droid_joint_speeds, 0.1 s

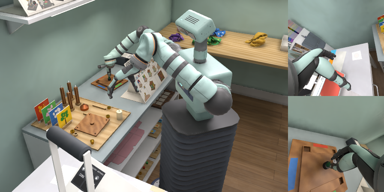R joints 69 94 -105 84 -135 73 -79, 358 -672 74, 0 -3 -100, -17 -98 3, 5, tips 12 31 105, 20 51 106, 5 47 105. L joints 114 80 -65 97 131 -113 82, 471 260 512, 0 0 -100, -100 0 0, 81, tips 13 10 103, 18 -89 104, 3 -90 105. Torso joints 307. Base. Camera 658 1058 1036, -26 -79 -55, -95 31 0

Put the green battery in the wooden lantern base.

[0.00, 0.00, 0.00, 0.00, 0.00, 0.00, 0.00, 1.00, -0.005, -0.041, 0.015, 0.006, 0.045, 0.015, -0.001, 0.016, 0.006, 0.00, 0.00, 0.00, 0.00, 0.00, 0.00, 0.00, 0.00, 0.000, 0.000, 0.000, 0.000, 0.000, 0.000, 0.000, 0.000, 0.000, 0.000, 0.000, 0.000, 0.00]
